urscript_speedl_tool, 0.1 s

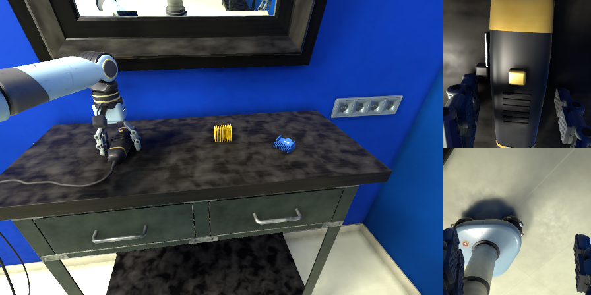R 460 309 118, -1 100 -1, 80 0 -60, 104. L -291 354 549, 0 100 1, 99 0 13, 77. Camera 362, 0 54 84, 100 0 0

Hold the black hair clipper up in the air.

speedl(in_tool([0.000, 0.000, 0.000, 0.00, 0.00, 0.00]), a=5) # right
rq_move(0) # right
speedl(in_tool([0.008, 0.001, -0.001, 0.00, 0.00, 0.00]), a=5) # left
rq_move(164) # left
